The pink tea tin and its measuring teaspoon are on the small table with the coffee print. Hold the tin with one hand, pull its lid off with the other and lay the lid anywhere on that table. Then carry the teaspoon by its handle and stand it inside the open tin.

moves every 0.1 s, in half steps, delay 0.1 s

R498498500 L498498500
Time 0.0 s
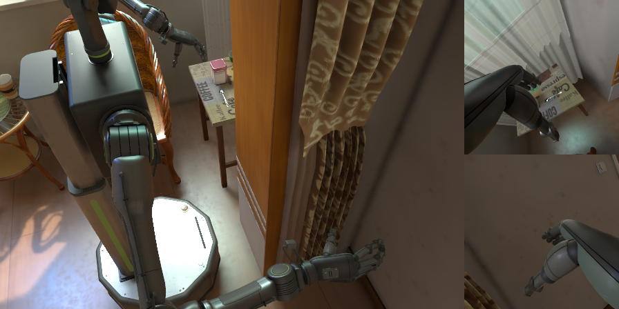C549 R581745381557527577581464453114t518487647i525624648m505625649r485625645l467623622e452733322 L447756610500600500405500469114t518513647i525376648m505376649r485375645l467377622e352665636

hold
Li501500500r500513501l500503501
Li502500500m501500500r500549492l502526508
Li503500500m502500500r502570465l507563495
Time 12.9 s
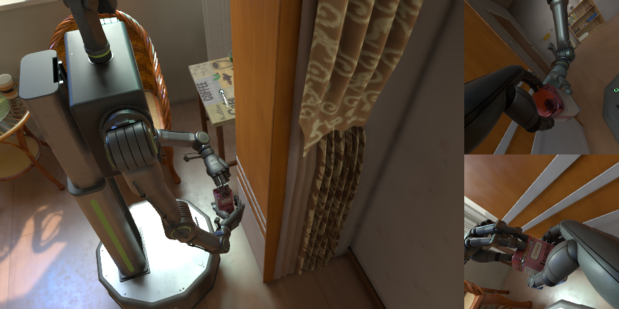C549 R482869496461523589592514536091t518502648i525610649m505611649r485613645l467613627e447781421 L479859506532585458462552577075t518489648i529396649m508396649r488449567l474450560e390782530

R498502502
Rt500502500i500497500m500498500r500498500l501498501
Rt500505500i500495500m500495500r500495500l501496502
Rt500505500i500495500r500495500
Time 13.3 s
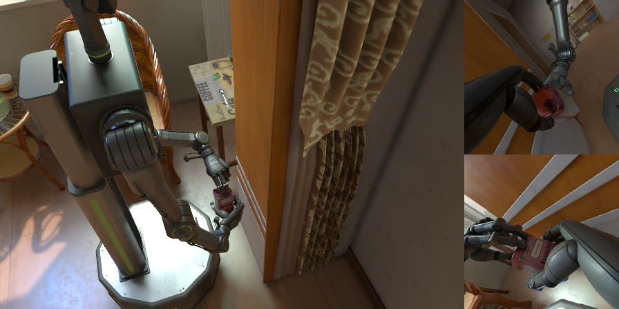C549 R481869496461524589592514536092t518501648i525610649m505611649r485612645l467612628e447781422 L479859506532585458462552577075t518489648i529396649m508396649r488449567l474450560e389782530

Rt500505500i500495500m500495500r500495500l500496502
Rt500505500i500495500m500495500r500495500l500495501
Rt500505500i500495500m500495500r500495500l500495500
Rt500505500i500495500m500495500r500495500l500495500
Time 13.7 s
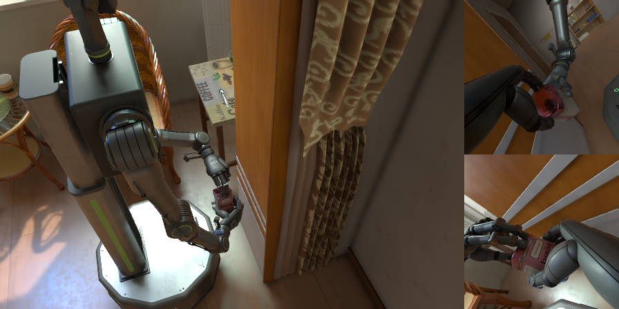C549 R481869496461524589592514536079t518507648i525603649m505604649r485605645l468605630e447781422 L479859506532585458462552577075t518489648i529396649m508396649r488449567l474450560e390782530

Rt500505500i500495500m500495500r500495500l500496500
Rt500504500i500495500m500495500r500495500l500495500
Rt500499500i501500500m500499500r500495500l500495500
Rt500516499i500493499m500497499r500495500l500498500
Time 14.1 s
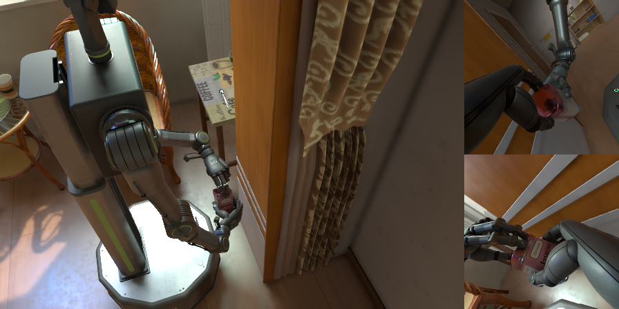C549 R482869496461524589592514536071t518510648i525599649m505599649r485599645l468598630e447781422 L479859506532585458462552577075t518489648i529396649m508396649r488449567l474450560e390782530

Rt501533496i500485499m500493499r500497500l500499500 Lt504456490i497523498
Rt502546490i499478497m500489498r500495500l500498500
hold
Rt502545489i499475496m500486497l500497500
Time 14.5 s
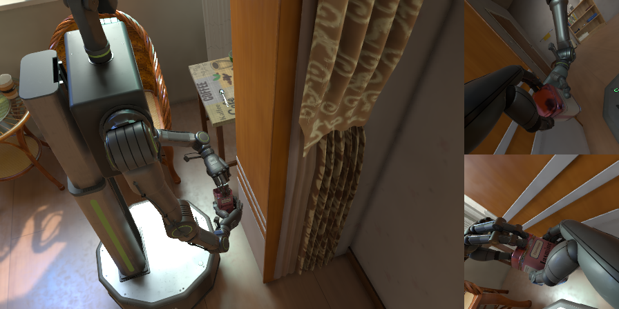C549 R481869496461524589592514536068t519513648i525598649m505599649r485598645l467598630e447781422 L479859506532585458462552577075t518489648i528396649m508396649r488449567l474450560e390782530

Rl500496501
hold
Rm501487498r501494499
Rl501498500
L498496502
L498492504
L497488506
L497484508
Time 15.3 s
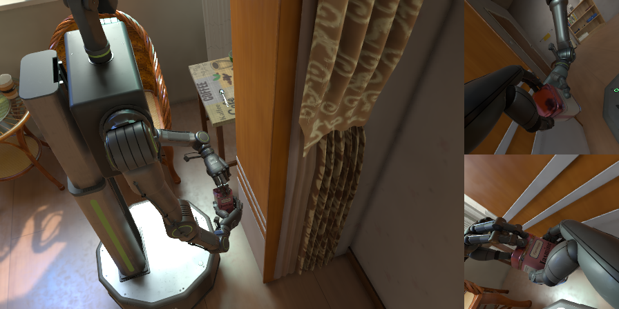C549 R481869496461524589592514537067t519513648i525598649m505598649r485598645l468597630e448781422 L479858506532585458462552577075t518489648i528396649m508396649r488449567l474450560e390782530

L497480510
L497478514
L496474516
Rt500544489 L494466520
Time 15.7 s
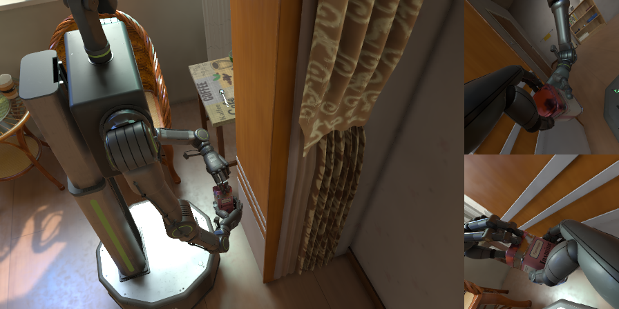C549 R481869496461524589592514536067t519513648i525598649m505598649r485598645l468597630e448781422 L479855508532585458462552577075t518489648i528396649m508396649r488449567l474450560e388782531

L494468518
L497478512
hold
hold
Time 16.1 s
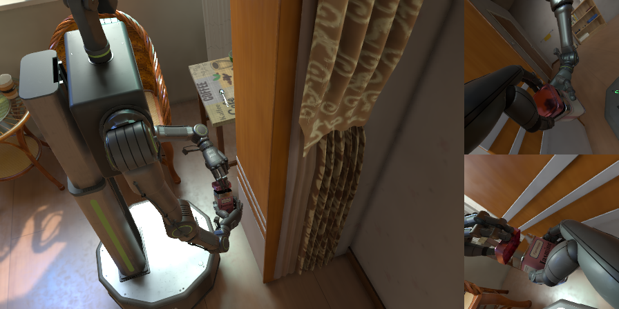C549 R481869496461524589592514536067t519513648i525598649m505598649r485598645l467597630e447781422 L478851511532585458462552577075t518489648i528396649m508396649r488449567l474450560e385782532

L500498500
hold
L498498504
Rt499544489l501498500 L494494520502498502500
L492488541504496502500
L485478573508492505500
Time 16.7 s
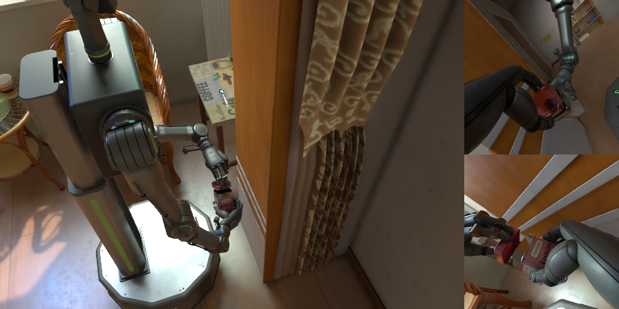C549 R481869496461524589592514536067t519513648i525598649m505598649r485598645l468597630e447781422 L478851511532585458462552577075t518489648i528396649m508396649r488449567l474450560e385782532

L480466599512488505500
L479456614513486507500
L478448620515486508500
L482440619515484510500
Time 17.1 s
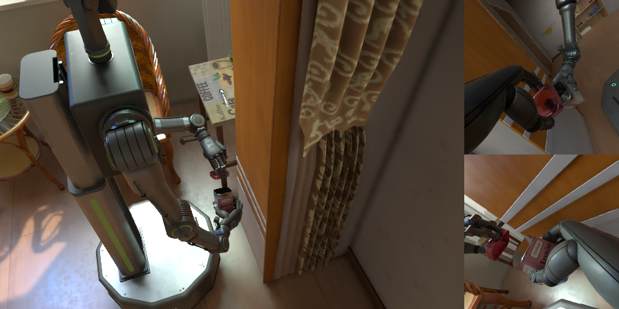C549 R481869496461524589592514536067t518513648i525598649m505598649r485598645l468597630e447781422 L475846526531588464456547577075t518489648i528396649m508396649r488449567l474450560e379782540

L486434617517484510500
L494428616517484510500
L503426615517484510500
L519426612517482510500
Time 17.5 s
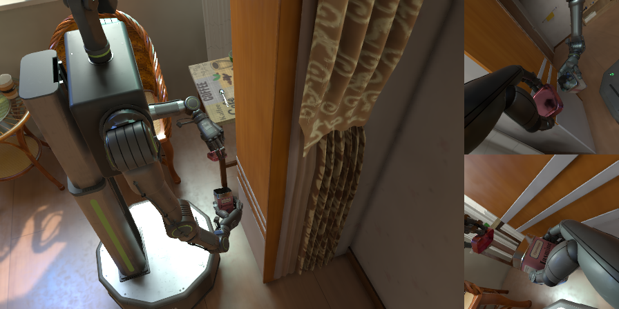C549 R481869496461524589592514536067t518513648i525598649m505598649r485598645l468597630e447781422 L473836546529593475447537576075t518489648i528396649m508396649r488449567l474450560e372779554

L533430610517482510500
L552436606517480508500
L564444603517478508500
L576450600517474508500
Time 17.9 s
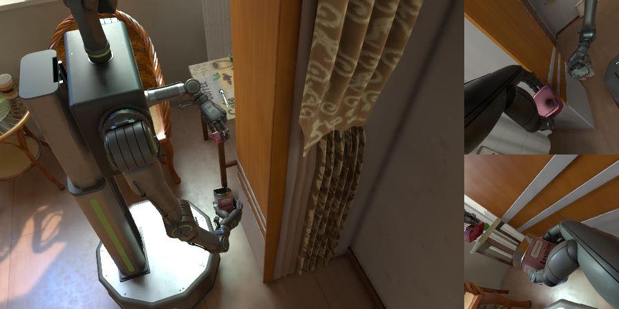C549 R481869496461524589592514536067t518513648i525598649m505598649r485598645l468597630e447781422 L477825565525596487438526574075t518489648i528396649m508396649r488449567l474450560e372776569

L580460600517472508500
L584468603517472508500
L586478603516470506500
L588486603516470506500
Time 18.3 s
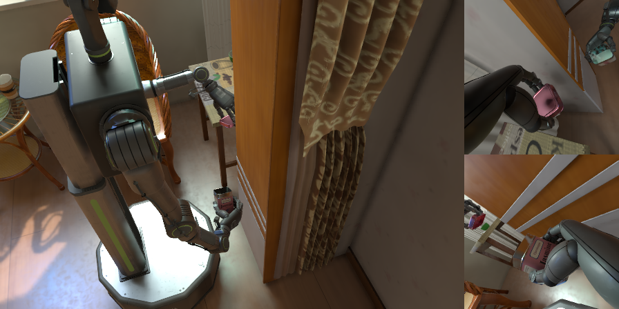C549 R481869496461524589592514536067t518513648i525598649m505598649r485598645l468597630e447781422 L490819582521598499426517565075t518489648i528396649m508396649r488449567l474450560e382773581

L588494603516468506500
L588502605516466506500
Rt499544489l501497500 L586508605516466506500
L584512605516466506500
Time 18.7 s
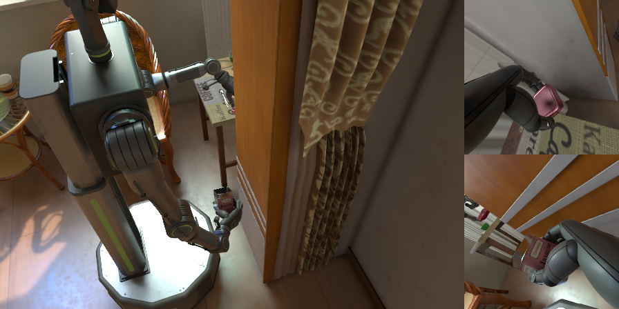C549 R481869496461524589592514536067t518513648i525598649m505598649r485598645l468597630e447781422 L505817600517598510415509553075t518489648i528396649m508396649r488449567l474450560e395770588

L582514605516468506500
L573520594516470506500
L561528578514476505500
L541538550510482503500
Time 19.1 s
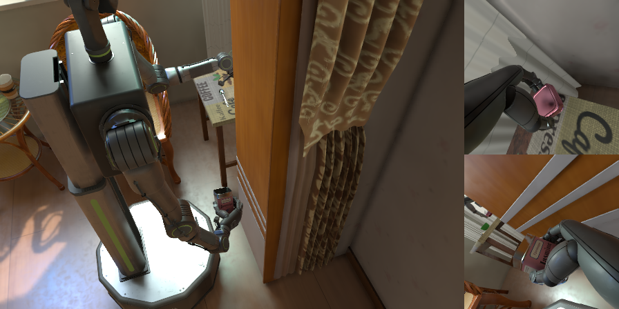C549 R481869496461524589592514536067t518513648i525598649m505598649r485598645l468597630e447781422 L518820618511598519407503536075t518489648i528396649m508396649r488449567l474450560e411766593

L523544526
L507544509
L500540500
L498528498
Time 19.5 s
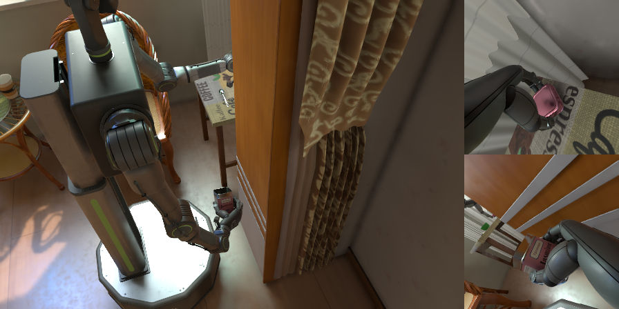C549 R481869496461524589592514536067t518513648i525598649m505598649r485598645l468597630e447781422 L523826625507597523404500529075t518489648i528396649m508396649r488449567l474450560e418764592

hold
L498504496502500500500
hold
hold
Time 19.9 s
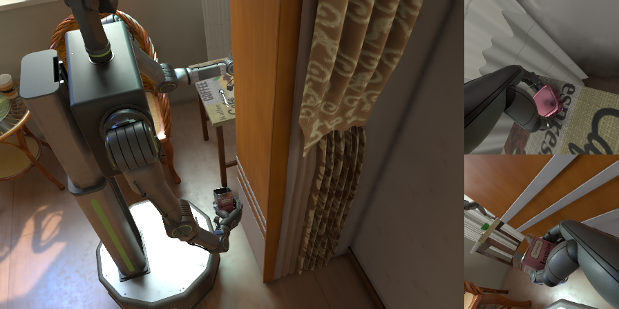C549 R481869496461524589592514536067t518513648i525598649m505598649r485598645l468597630e447781422 L523830625508597524404500529075t518489648i528396649m508396649r488449567l474450560e419765591

hold
Lt501477497i500511500m500512499
Lt500501500i500501500m500501500
Li500499500m500499500
hold
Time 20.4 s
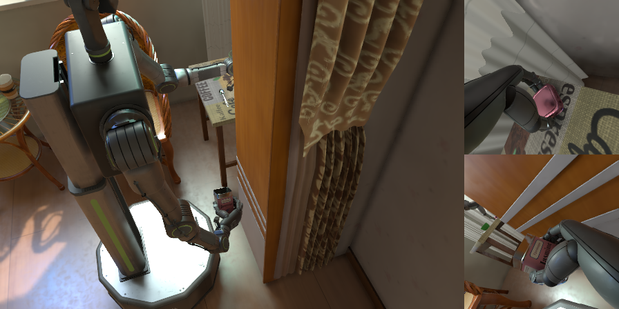C549 R481869496461524589592514536067t518513648i525598649m505598649r485598645l468597630e447781422 L523830625507597524404500529077t518490648i528396649m508396649r488449567l474450560e419765591

L500498500t500499500i500499500m500499500
Li500498500m500499500
Lt500503500i500494500m500495500r500500501l500500501
Lt500509500i500490500m500490500r500503504l500501502
Lt500510500i500489500m500492500r500502507l501502506
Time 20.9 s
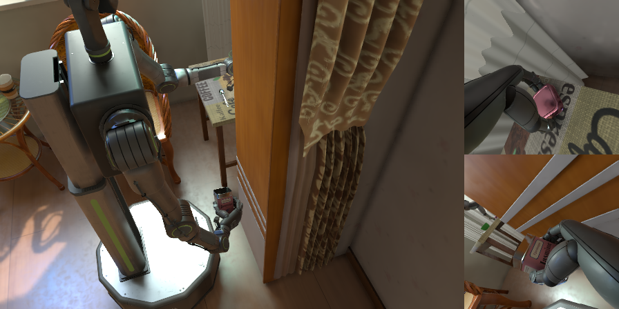C549 R481869496461524589592514536067t518513648i525598649m505598649r485598645l468597630e447781422 L523830625507597524404500529084t518493648i528391649m508391649r488449567l474450561e419765591

Lt500505500m500497500r500501505l502504505
L498484498t500503500i500496500m500497500r500500503l501502506
L498464496t500503500i500498500m500497500r500500502l500501505
L490444483500504500500i501500500m500498500r500500502
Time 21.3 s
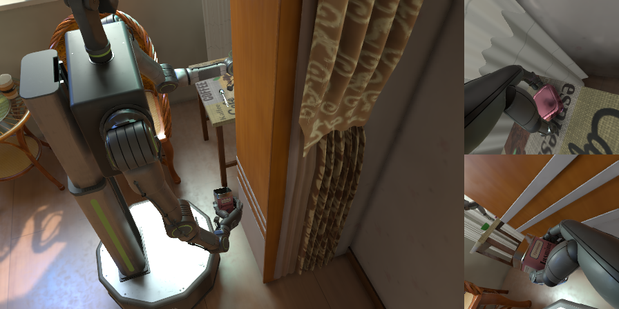C549 R481869496461524589592514536067t518513648i525598649m505598649r485598645l468597630e447781422 L523829625507597524404500529101t518501648i528381649m508384649r488451573l475454567e419765591

L472434461496510500500t500501500i500502500r500500502l501500502
L450440433492518497500i500503500m500502500r500500502l501500501
L431456411488526497500r500500502
L420472398486530497500i500502500r500500502
